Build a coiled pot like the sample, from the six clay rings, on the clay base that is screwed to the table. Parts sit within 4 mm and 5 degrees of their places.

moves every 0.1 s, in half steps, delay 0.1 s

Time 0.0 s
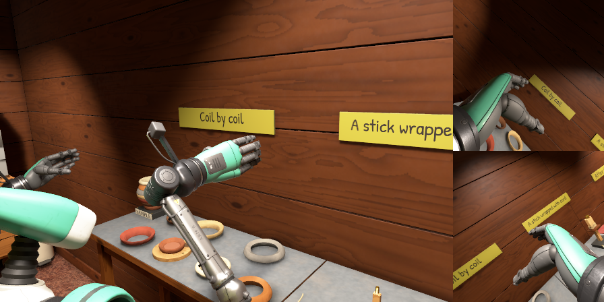C512 R498534440516512598594468488096t515488623i521606624m504606625r487607622l472604602e506603360 L371552509598487516519533408096t515512623i521394624m504394625r487393622l472396602e307649474

hold
R499496498 L499496498
R499486496e499488496 L499486496e501488496
R498474493e498478493 L497474495e502476490
R496464491502500499500e497466489 L498462493502500499500e502466482
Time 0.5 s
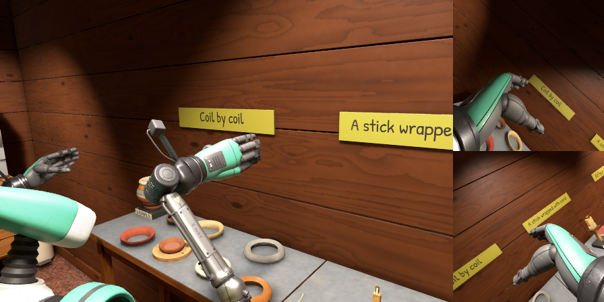C512 R498532440516512598594468488096t515488623i521606624m504606625r487607622l472604602e505602360 L371550508598487516519533408096t515512623i521394624m504394625r487393622l472396602e307648474

R498458493e497460487 L499458496e503462478
R500452498e494448484 L499450496e505452481
R499444496e493438480 L499444498e504444484
R499450498e494444482 L498450500e503450480
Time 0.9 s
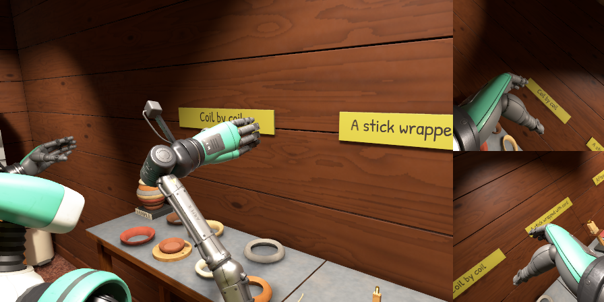C512 R498520438516510598594468488096t515488623i521606624m504606625r487607622l472604602e504590355 L371538507598486515519534408096t515512623i521394624m504394625r487393622l472396602e308636470

R500454500e494448484 L500454500e502454478
R500458500e496452484 L500458500e502456478
R500462500e495454486 L500460500e502458478
R500460500e495454486 L500460500e502458478
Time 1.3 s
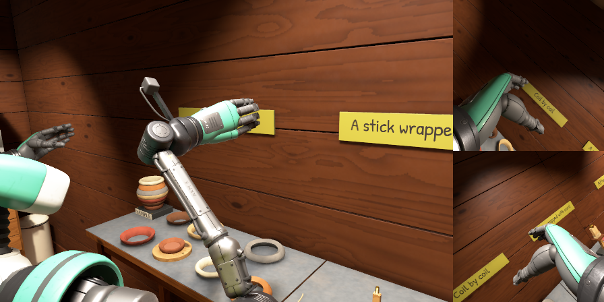C512 R498511438516511598594468488096t515488623i521606624m504606625r487607622l472604602e503579352 L370529507598486515519534408096t515512623i521394624m504394625r487393622l472396602e308626466

R500456502e496450484 L500456500e503454480
R500458500e496450484 L500458500e502456478
R500456500e496450484 L500458502e502456478
R500458502e494448484 L500458502e501454480
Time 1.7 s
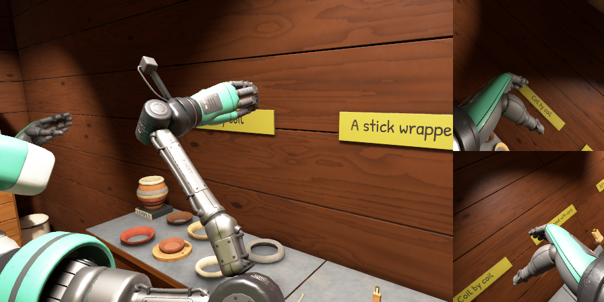C512 R498502438516511598594468488096t515488623i521606624m504606625r487607622l472604602e502568349 L370520507598486515519534408096t515512623i521394624m504394625r487393622l472396602e308617461

R500454500e494444482 L500456500e502452484
R500460502e494448482 L500460500e502456484
R500458500e494448482 L501460502e502456486
R501462502e494450484 L501462502e502458484
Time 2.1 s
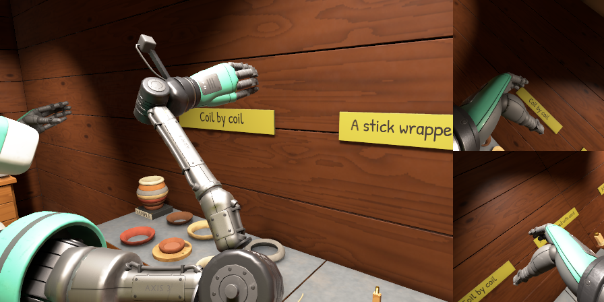C512 R497493438516511598594468488096t515488623i521606624m504606625r487607622l472604602e500557345 L371511507598487515519534408096t515512623i521394624m504394625r487393622l472396602e309607458

R501460502e494448482 L500460502e502456484
R500460502e494448482 L500460500e502456484
R500456500e493442480 L500458500e501454488
R500460502e492444482 L500460502e501456488
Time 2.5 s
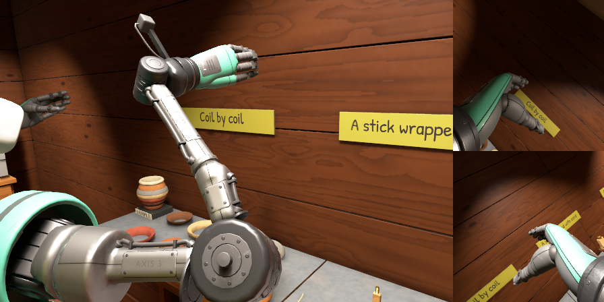C512 R498484439516511598594468488096t515488623i521606624m504606625r487607622l472604602e499545341 L371502508598486515519534408096t515512623i521394624m504394625r487393622l472396602e309598455

R500462502e494446482 L500462502e501458488
R501462502e492446482 L501462502e503456488
R501460502e492442482 L501462502e503456488
R501462502e494446484 L500464502e503458488
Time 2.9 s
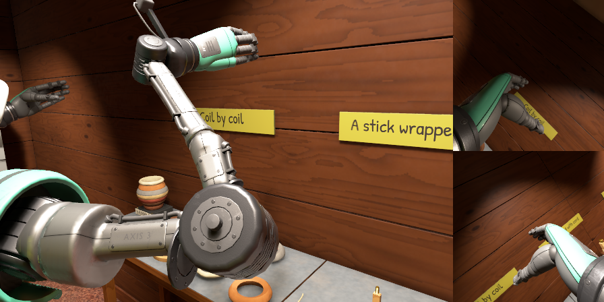C512 R498476439516511598594468488096t515488623i521606624m504606625r487607622l472604602e497533337 L371494508598487515519534408096t515512623i521394624m504394625r487393622l472396602e309588452

R501468502498500501500e496456491 L500468502e503462486
R501478502e500470498 L501478504498500500500e502470486
R501488502e500482498 L501488504e502482490
Re500492498 Le503494497
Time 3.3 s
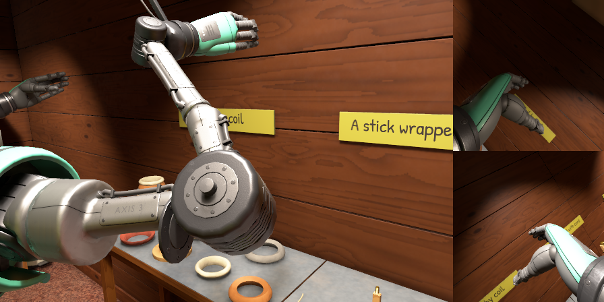C512 R498471440516512598594468488096t515488623i521606624m504606625r487607622l472604602e497527336 L371490509598487516519533408096t515512623i521394624m504394625r487393622l472396602e310583450

hold
hold
hold
hold
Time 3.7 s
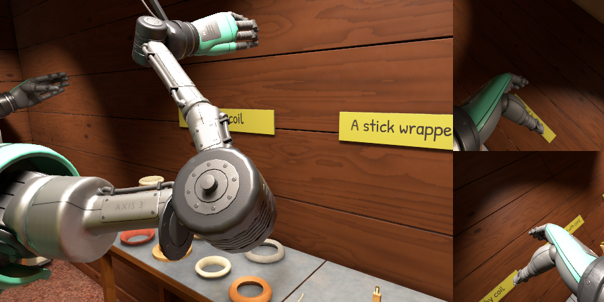C512 R498471440516512598594469488096t515488623i521606624m504606625r487607622l472604602e497526336 L371490509598487516519533408096t515512623i521394624m504394625r487393622l472396602e310583449

B501501499
B505503496
R500498502 B511507491
B519511486
B526516480
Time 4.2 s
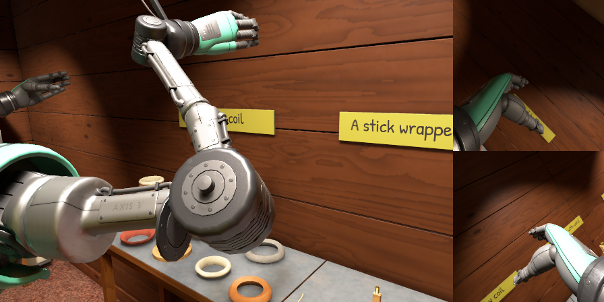C512 R499471440518511598594469486096t515488623i521606624m504606625r487607622l472604602e495526337 L373489511598487514518533407096t515512623i521394624m504394625r487393622l472396602e311582456

B532519476
B536522472
B539523469
B542524467
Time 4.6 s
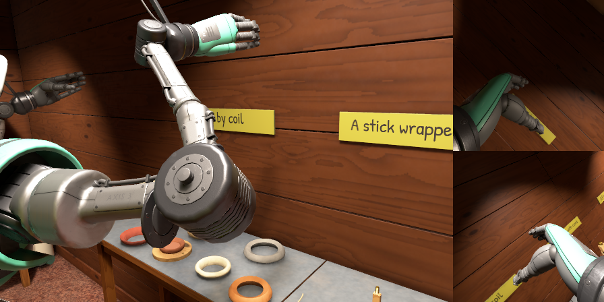C512 R500471448525512596593468480096t515488623i521606624m504606625r487607622l472604602e488526345 L380490528599487507511533406096t515512623i521394624m504394625r487393622l472396602e315582477

B543525467
L502500500500500502500 B542525468
B539524469
B536521472
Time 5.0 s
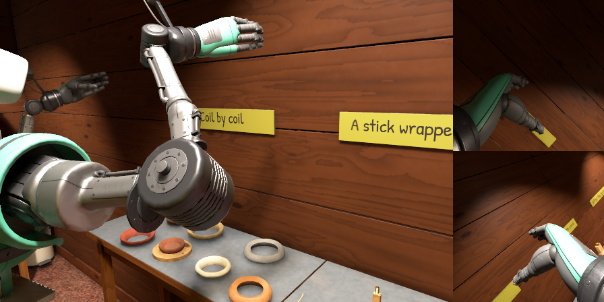C512 R504471456534512593590468471096t515488623i521606624m504606625r487607622l472604602e482526354 L392490547599487497501533406096t515512623i521394624m504394625r487393622l472396602e321582503

B532519475
B526516480
B520512485
L499496496 B512507490
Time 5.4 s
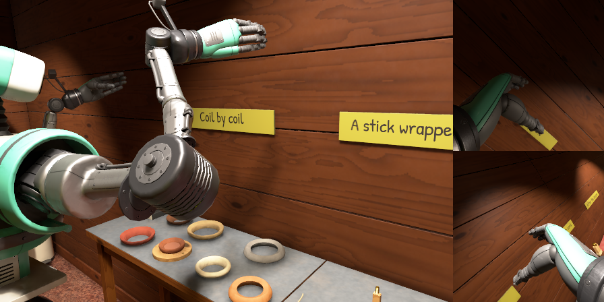C512 R507471461540512591588468465096t515488623i521606624m504606625r487607622l472604602e478526360 L401490560599488490495533406096t515512623i521394624m504394625r487393622l472396602e327582519

B505503495
hold
hold
hold
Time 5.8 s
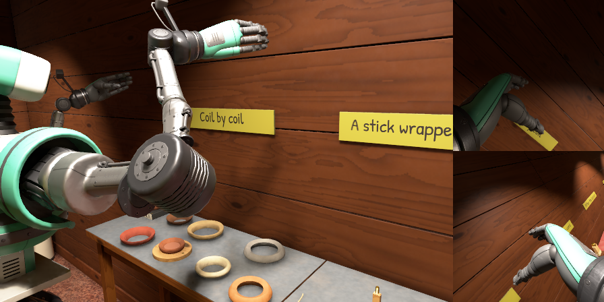C512 R507471461542512590588469464096t515488623i521606624m504606625r487607622l472604602e478526361 L403490561599487489494533406096t515512623i521394624m504394625r487393622l472396602e328582521

hold
hold
Lt500501500i500498500
Lt500507497i500492496m500495498r500498499
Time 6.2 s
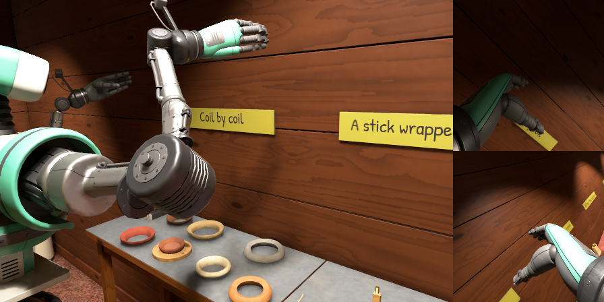C512 R507471462542512590588468464096t515488623i521606624m504606625r487607622l472604602e478526361 L403490562599487489494533406096t515512623i521394624m504394625r487393622l472396602e328582521

Lt498515492i500486492m500487492r500491495l499495497
Lt500520488i500480487m500484489r500488492l499491494
Lt499517487i500481485m500485488r500480486l498484486
Lt501511490i500488490l498484485
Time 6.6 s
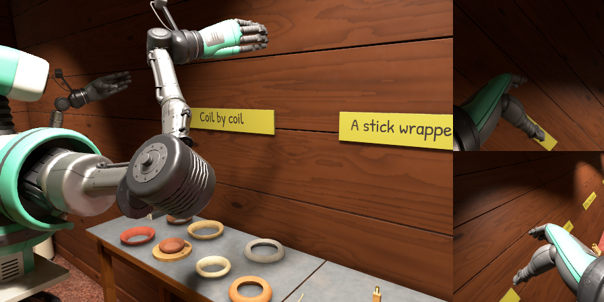C512 R507471461542512590588469464096t515488623i521606624m504606625r487607622l472604602e478526361 L403490561599487489494533406096t514529614i521379617m504380617r487384616l471390598e328582521

Li500494493m500491493
Lr500496496
Lt500501499l500497496
hold
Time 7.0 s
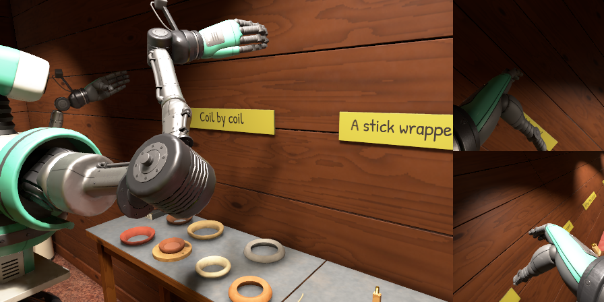C512 R507471461542512590588469464096t515488623i521606624m504606625r487607622l472604602e478526361 L403490561599487489494533406096t515536607i521371607m504370608r487370606l469376585e328582521

Ri501500500r500492501l500499501 Lr500499499
Ri502500500m501500500r500462496l502480507
Rm502500500r502437471l505448498
Ri502500500m502500500r502445450l507437471
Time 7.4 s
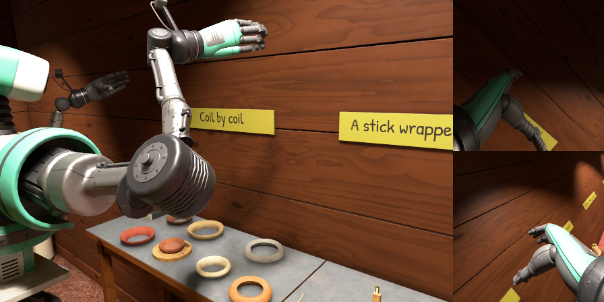C512 R507471461542512590588469464096t515488623i522605624m504606625r487582621l473593607e478526361 L403490561599487489494533406096t515536607i521371607m504369608r487369604l470376585e328582521

Rr502472451l505457452
Rr501495472l502486460
Rl501500484
Rr500501497l501500498
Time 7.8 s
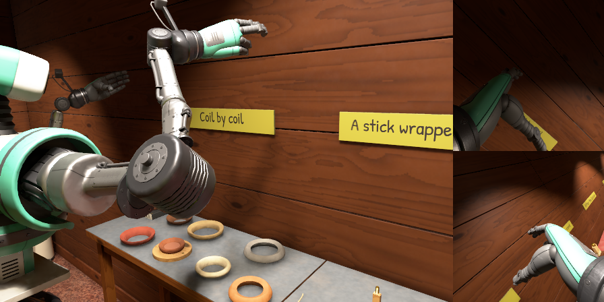C512 R507471461542512590588469464096t515488623i524605624m506606625r490540569l478539563e478526361 L403490561599487489494533406096t515536607i521371607m504369608r487369604l470376585e328582521

R500506502498498501500t500505501i500492501m500494500r500500498l500500498 L500506500501502502500t500495505i500505505m500505505r500505504l502505506
R496516507493494502500t500511501i500486501m500489500 L500518500502504509500
R494532517486486507500t500511501i500486501m500488500 L501536502504506517500m500505504r500505504
R489552526477476509500t500513500i500489500m500488500 L501556504505510528500t500497502i500504503m500505503r500504504
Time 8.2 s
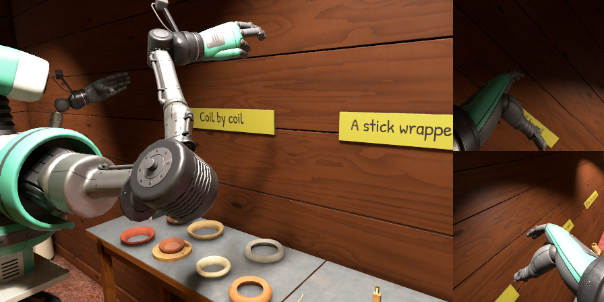C512 R506475463537517591590469470082t515497624i524592626m506597625r490540566l478539560e480529363 L403494561599494486489534407096t515532611i521375612m504374613r487374608l471381590e325582521

R486570531470468511500t500512500i500489500m500488500l501500499 L504574507510514534500t500497502r500503503
R482584537466462510500t500513500i500489500m500488500 L508590508515516537500m500501500
R482592537466458506500t500513500i500489500m500488500 L512598509521516538500t500493504i500506503m500502501
R479596534467456502500t500512500i500490500m500488500 L514600512528514538500t500499500i500501500m500499500
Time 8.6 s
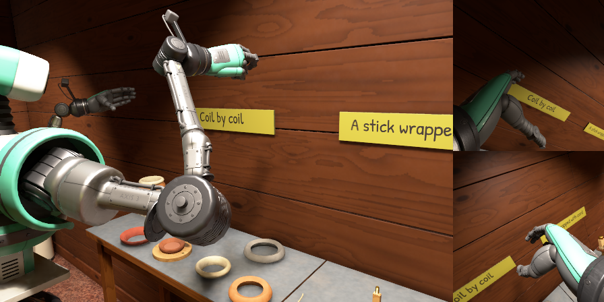C512 R502493470510540591596472501054t515512624i524579626m506582625r490540566l479539560e484548374 L405513563595521477470539413096t515528614i521379614m504377614r487377611l471381591e314582520

R476596531470456496500t500509500i500495500m500495500e490572522 L515598512533512533500t500495503i500503502m500502502
R472596528473454493500t500502500i500496500m500495500 L518598511536512530500t500502499i500497499m500500501
R471598526476452490500t500502500m500497500 L522598512539512526500t500498501i500501500m500501500
R469598523476452488500t500502499i500496499 L524600512543510525500t500503498i500498499m500499500
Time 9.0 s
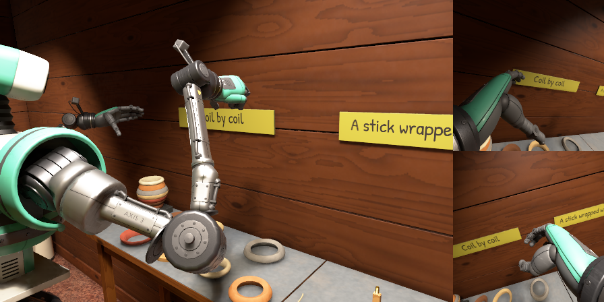C512 R495514476483558580588473538039t515519624i524573626m506574625r490540566l479539560e481563378 L408535565585547478453551428096t515526615i521379614m504378615r487377611l471381591e310583517

R467598523479452484500t501511498i499493498m500494498r500501498l500501498 L525600515546508524500
R466598520482452481500t500501500i500499500m500499500r501500500l500501500 L525600515546506522500
R465598516485452480500i500503501r500500501l500500501 L526600513546504522500
R462598513487452478500r500500501 L528598511548502521500
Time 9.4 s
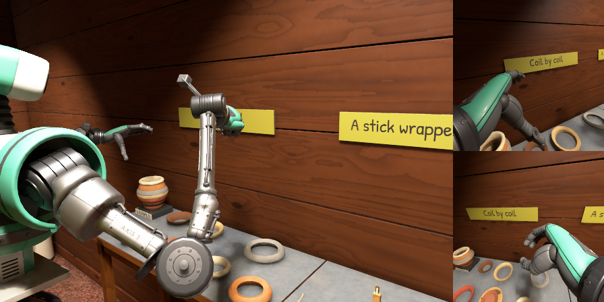C512 R488536479466571562566471570033t515523624i524570625m506571625r490540566l479540559e476574379 L413557568576565492441563450096t514528614i521378614m504377615r487377611l471381591e309587514

R460598512489452477500i500502500 L530600512548500521500
R460598512491454477500 L531600514548498522500
R458598510492454475500 L533600515547498524500
R456598510496456474500 L535598515547496526500
